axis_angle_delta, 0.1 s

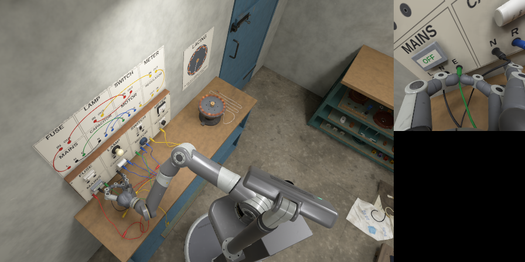R 499 607 939, 80 59 -15, 43 -72 -54, 0, tips 0 -13 158, 30 104 172, 0 11 160, -30 109 170. Base. Camera -119 443 2381, 47 -26 -85, -38 -92 7

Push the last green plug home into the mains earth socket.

position: 1.3 0.5 0.1; rotation: 0.29 -0.62 -0.73 0.5; gripper: 0.0; thumb: 0.0 1.6 -1.0; index: 0.0 -0.7 0.4; middle: 0.0 -2.7 -1.7; ring: 0.0 -0.1 0.0
base: 0.0 0.0 0.0
